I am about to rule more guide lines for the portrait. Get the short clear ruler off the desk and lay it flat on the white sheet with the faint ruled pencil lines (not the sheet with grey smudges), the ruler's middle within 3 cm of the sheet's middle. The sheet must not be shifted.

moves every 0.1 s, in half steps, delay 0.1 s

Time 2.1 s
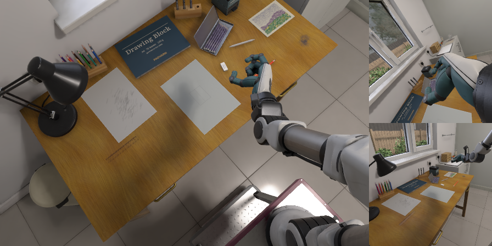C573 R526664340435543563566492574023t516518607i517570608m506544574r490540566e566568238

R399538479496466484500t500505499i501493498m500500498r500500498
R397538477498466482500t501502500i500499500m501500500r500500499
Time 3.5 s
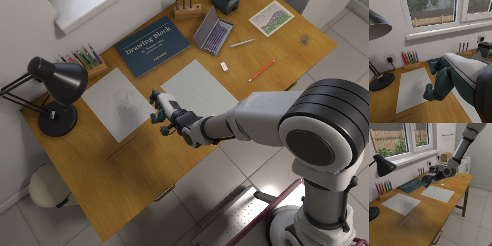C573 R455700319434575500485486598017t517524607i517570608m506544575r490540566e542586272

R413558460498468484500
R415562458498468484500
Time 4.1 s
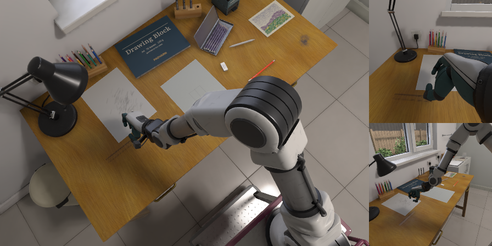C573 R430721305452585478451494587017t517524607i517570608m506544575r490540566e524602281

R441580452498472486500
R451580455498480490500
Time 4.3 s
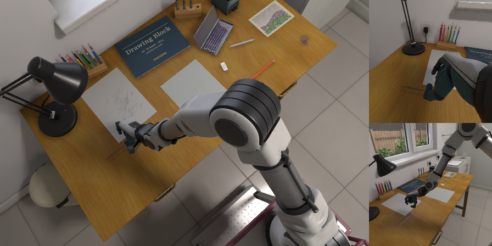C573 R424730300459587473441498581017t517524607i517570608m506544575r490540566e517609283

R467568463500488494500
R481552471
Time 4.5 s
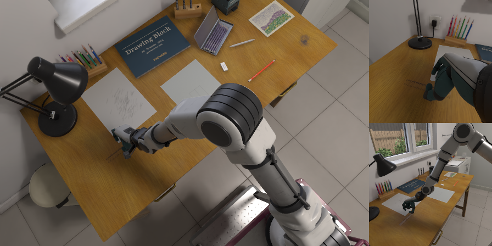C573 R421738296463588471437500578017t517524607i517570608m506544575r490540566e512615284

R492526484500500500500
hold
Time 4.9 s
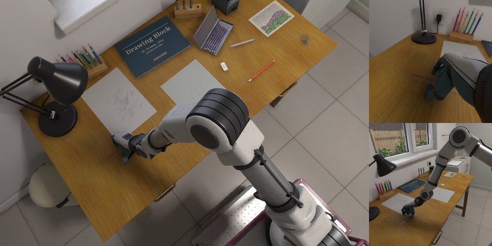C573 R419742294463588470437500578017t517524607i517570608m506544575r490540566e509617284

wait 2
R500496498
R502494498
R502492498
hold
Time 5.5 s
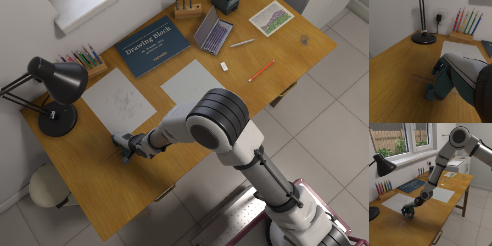C573 R420741294463588471437500578017t517524607i517570608m506544575r490540566e509617284

hold
R500500498
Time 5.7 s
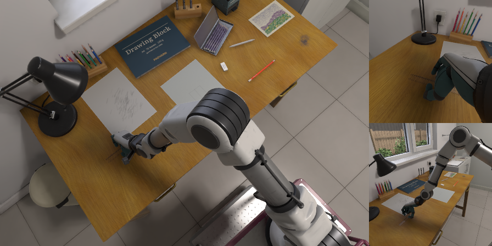C573 R420741294463588471437500578017t517524607i517570608m506544575r490540566e509617284

R498506502
R496514504
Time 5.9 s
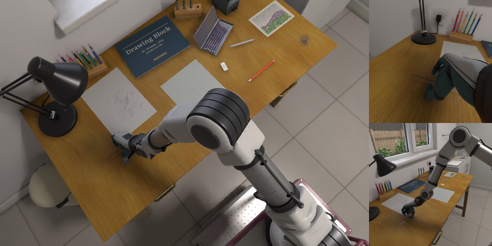C573 R419742294463588470437500578017t517524607i517570608m506544575r490540566e509617284

R498518504
R500518500
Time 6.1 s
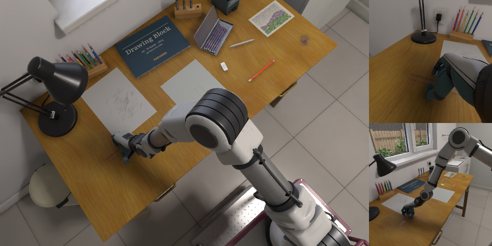C573 R419744295463588470437500578017t517524607i517570608m506544575r490540566e508619285

R500516498
R500512498
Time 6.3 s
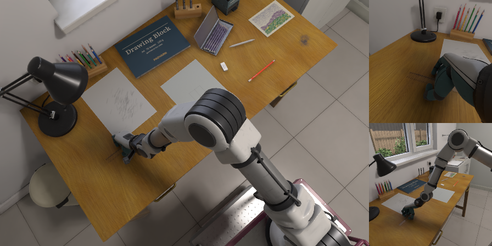C573 R419746295463588470437500578017t517524607i517570608m506544575r490540566e508621286

hold
hold
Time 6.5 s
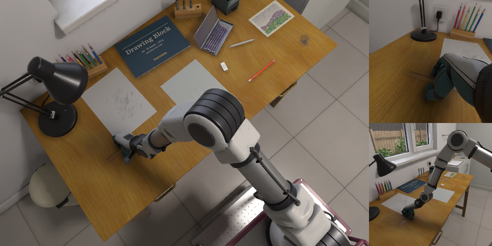C573 R419746295463588470437500578017t518524606i517569607m506544575r490540566e508621286

Rt499505500i500495500
hold
Rt500505500
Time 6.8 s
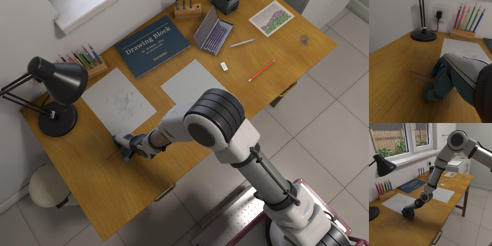C573 R419746295463588470437500578015t518525606i517568607m506544575r490540566e508621286

Ri501496500
Ri500496501
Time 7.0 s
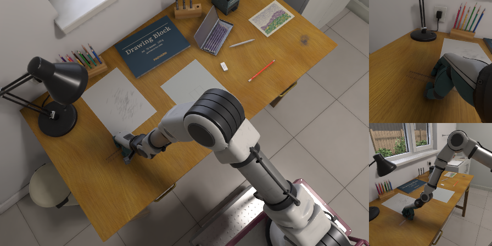C573 R419746295463588470437500578011t518528606i517565607m506543575r490540566e508621286

Rt499499500i500500501
Ri500499499m500500499r500500499
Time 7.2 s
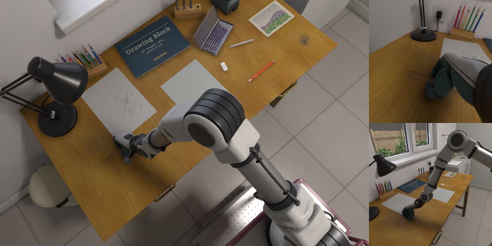C573 R419746295463588471437500578011t518528606i518564608m506543575r490540566e508621286

Rt499502499i500498499m500500497r500500497
hold
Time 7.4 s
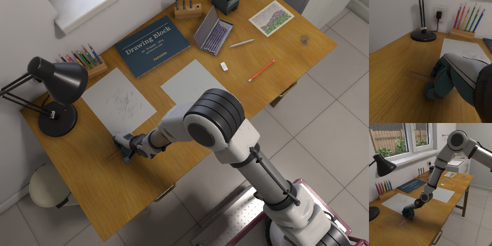C573 R419746295463588471437500578011t518528606i518565607m506543574r490540566e508621286

Rt499503499i500496499m500500497r500500497
Rm500500497r500500497
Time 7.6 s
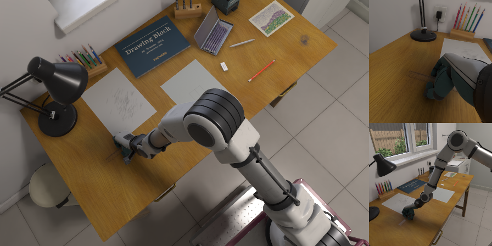C573 R419746295463588471437500578010t518529606i518565607m506544572r490540563e508621286

Rt500503499i501495499m500500497
R502500498m500500497r500500497
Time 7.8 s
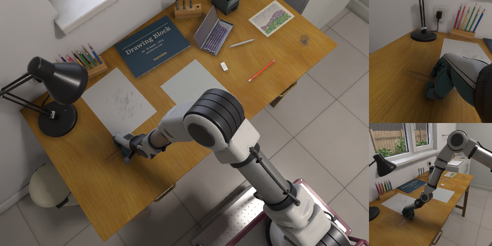C573 R419746295463588471437500578010t518529606i518565608m506544569r490540561e508621286

R502498498
R500494498m500500497r500501498
R500486496
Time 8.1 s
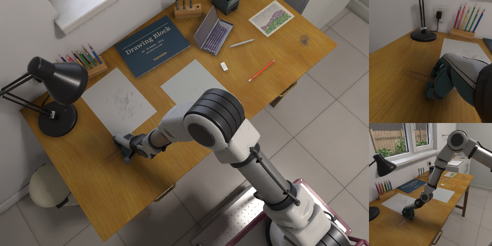C573 R419746295463588471437500578010t518529606i518564608m506544568r490540559e508621286

R500478498t499502499i500496498m500501498r500501499
R502472500t499501499i500497499
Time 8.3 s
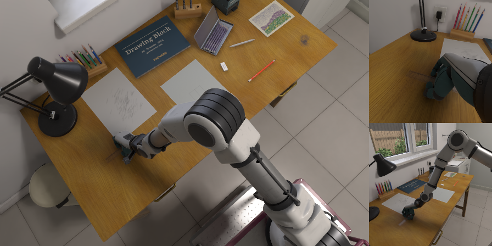C573 R419745295463588471437500578010t518529606i518564608m506544566r490541559e508620285

R504470502m500500501r500500501
R506472502
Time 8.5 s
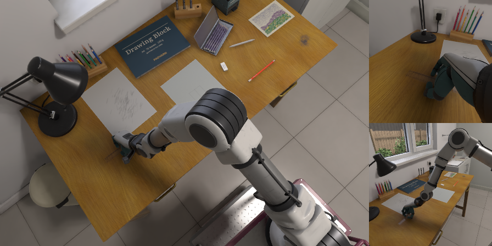C573 R419742295463588471437500578011t518529607i517564608m506544565r490541558e509618284

R508476502m500500502
R506486500
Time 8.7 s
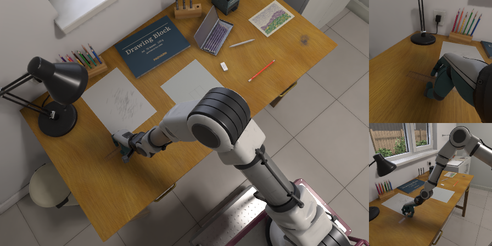C573 R420740296463588471437500578010t518529606i517564608m506544567r490541559e511616284

hold
hold
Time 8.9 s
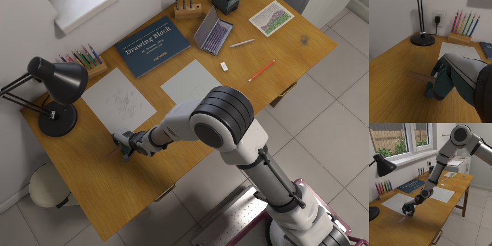C573 R420739296463588471437500578011t518529606i517564608m506544567r490541559e511615284

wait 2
R512492506
R526486517
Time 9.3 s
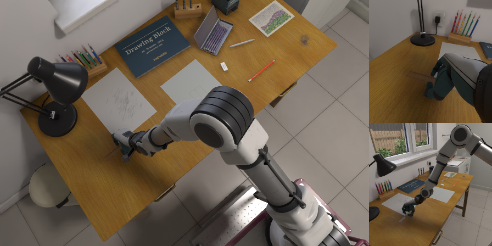C573 R420739296463588470437500578011t518529606i517564608m506544567r490541559e512615284

R547480533
R565480544
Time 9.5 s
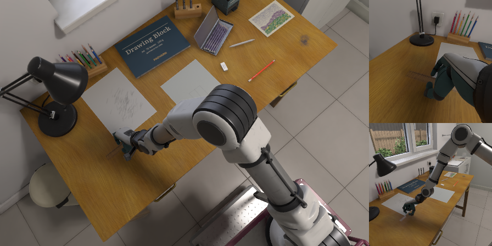C573 R424737298463588471437500578011t518529606i517564608m506544567r490541559e516613287

R581482554
R588484558
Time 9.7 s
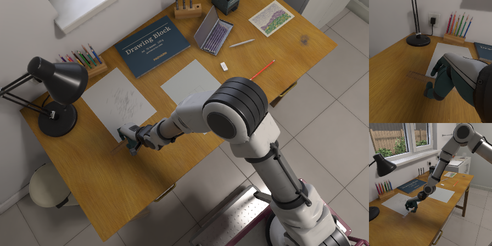C573 R431735303463588471437500578011t518529606i517564608m506544567r490541559e524612291

R588486560
R590490562500498500500
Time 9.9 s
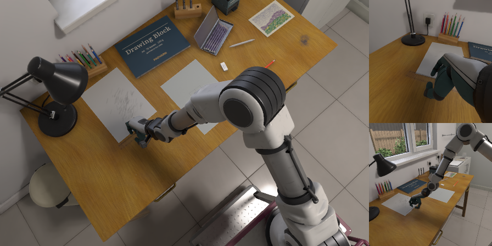C573 R440734309463588471437500578011t518529606i517564608m506544567r490541559e533611296

R588492560
R590494562
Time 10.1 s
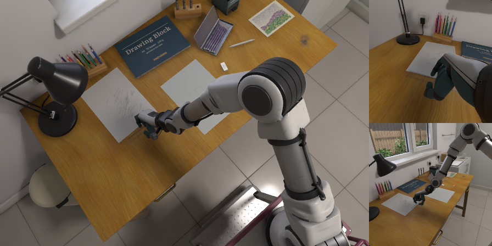C573 R449734316463588471437500578011t518529606i517564608m506544567r490541559e544612301

R586494560
R590496560
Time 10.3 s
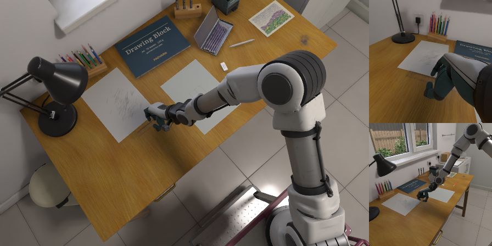C573 R458733323463588470437500577011t518529606i517564608m506544567r490541559e554613304

R588498560
R588498560
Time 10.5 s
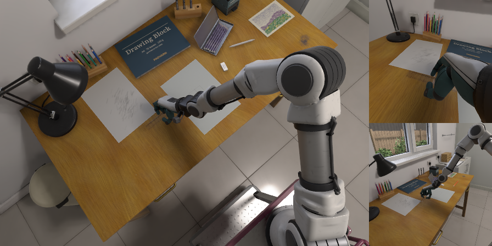C573 R467733329463588470437500577011t518529606i517564608m506544567r490541559e565615307

R586502560500498500500
R588504558
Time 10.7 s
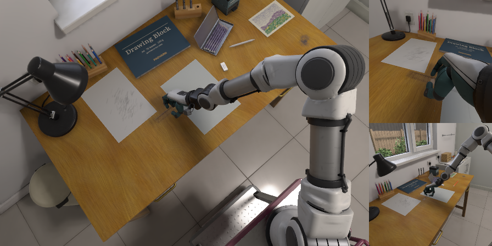C573 R476733336463588470437500577011t518529606i517564608m506544567r490541559e577619310

R588510560
R586516558
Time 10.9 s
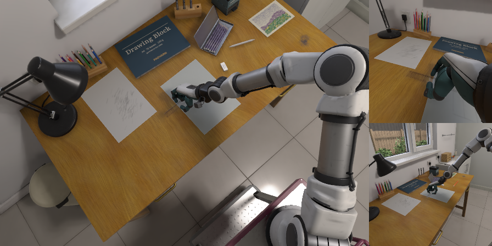C573 R485734342464588470436500577011t518529606i517564608m506544567r490541559e589624311

R575528552
R561536540
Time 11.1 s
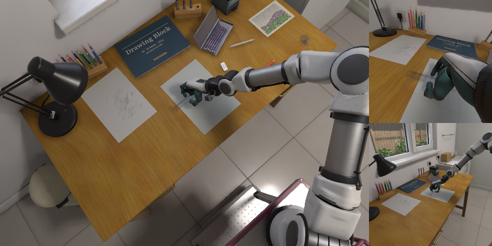C573 R494737348464588470436500577011t518529606i517564608m506544567r490541559e598631312

R537538525
R518532512
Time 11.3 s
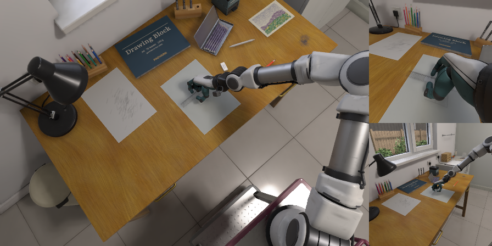C573 R500741352464588470436500577011t518529606i517564608m506544567r490541559e603637313

R504522502
R502514498
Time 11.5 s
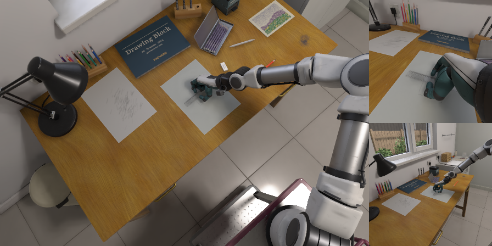C573 R501744353464588470436500577011t518529606i517564608m506544567r490541559e604639314

hold
R500500498
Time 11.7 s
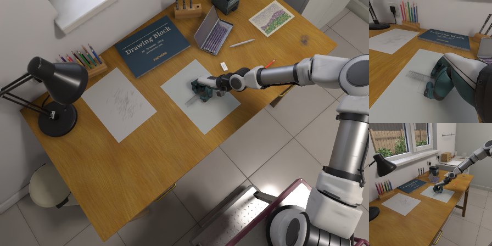C573 R501746353464588470436500577011t518529606i517564608m506544567r490541559e604640314

hold
hold
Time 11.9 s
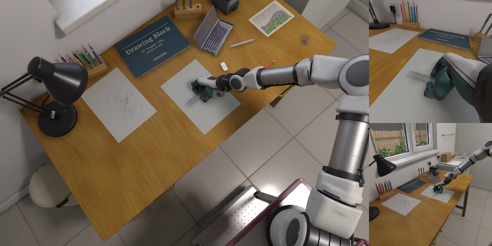C573 R501746353464588470436500577011t518529606i517564608m506544567r490541559e604640314

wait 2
R498498496
hold
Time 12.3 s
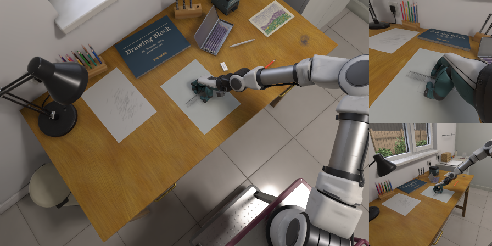C573 R501746353464588470436500577011t518529606i517564608m506544567r490541559e604640314

hold
hold
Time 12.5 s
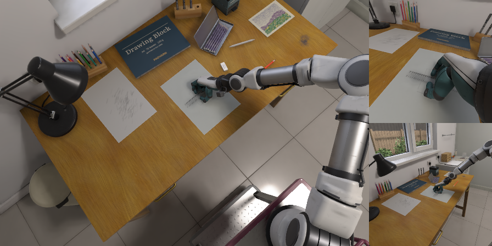C573 R501746353464588470436500577011t518528606i517564608m506544567r490541559e604640314

R498496496i501498499m500499501r500500501
R498492496t499496501i500504500m500499503r500499503
R500482498t498491502i499511500m500500505r500499505
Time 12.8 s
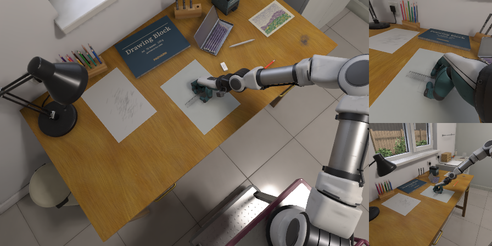C573 R501746353464588470436500577011t518528606i518565608m506544569r490541560e603640314

R502468498t498490501i498513500m500500506r500499505
R504452494496500506500t499491500r500500504
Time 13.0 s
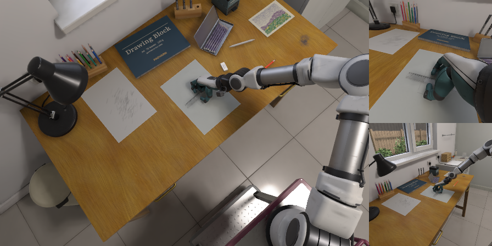C573 R501743353464588470436500577022t516521608i517573608m506544572r490540564e604638314

R506438486490500512500t499495499
R517428476486500518500t500497499
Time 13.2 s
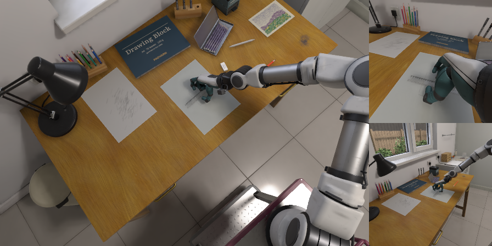C573 R502737352460586467436500577028t516517607i516577608m506543574r490540566e609638312

R519426466483500522500
R523432463481500524500
